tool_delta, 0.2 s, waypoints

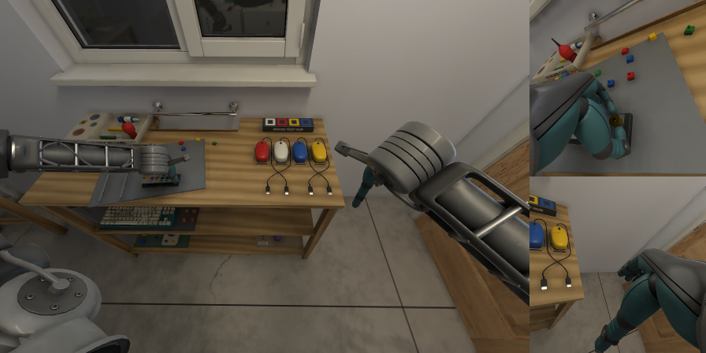R 244 389 267, 0 100 0, 65 0 76, 96, tips 15 -12 123, 21 106 124, 4 106 125, -13 107 122. L -342 598 456, 2 100 0, 52 -1 -85, 14, tips 17 -27 106, 17 -68 108, 6 -43 74, -10 -40 66. Camera 625, 0 80 61, 100 0 0

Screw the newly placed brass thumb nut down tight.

R500500500 L501498499501500442500t500500500i500500500m500500499r500500500
